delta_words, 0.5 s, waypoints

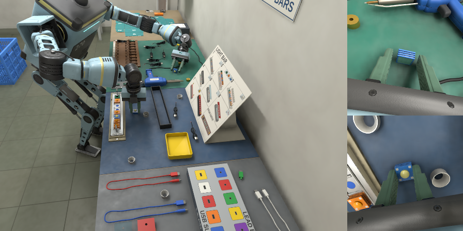R -158 752 888, -1 100 0, 100 1 7, 25. L 46 751 1293, -30 56 -77, -93 0 36, 40. Base. Camera 770, 3 66 75, 100 -4 0

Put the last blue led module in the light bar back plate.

R tipaway 0 close 5 L up 4 near 3 tipaway 15 tipright 6 B500500500
